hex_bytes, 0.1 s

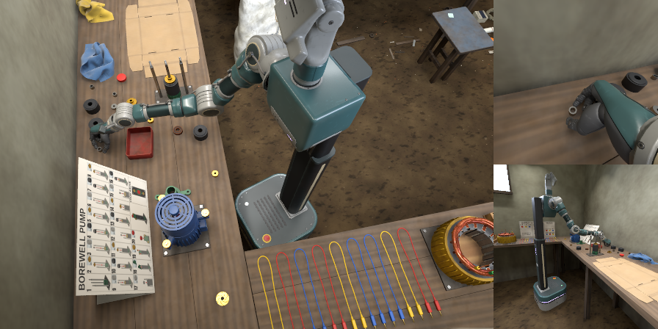R -563 1222 651, -22 86 -45, -90 0 44, 15, tips 16 26 125, 15 67 125, 6 44 74, -10 41 66, -21 39 59. Base. Camera 2036, 2 90 43, 100 -3 0

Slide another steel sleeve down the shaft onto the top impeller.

8078037F8800800800EEB800800800800800800800800800800800800800800800800800800
